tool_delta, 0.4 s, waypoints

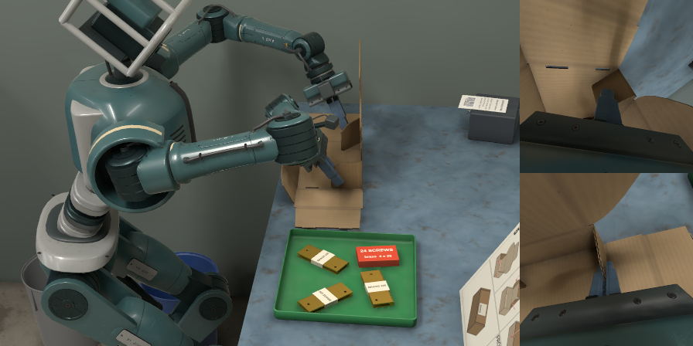R 137 1012 1687, 58 81 -7, -13 0 -99, 2. L 168 979 1891, 39 84 -37, 91 -42 -1, 0. Base. Camera 1040, -2 51 86, 100 4 0

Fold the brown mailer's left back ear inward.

R490501511499497499498 L472523521476524527500 B500500500
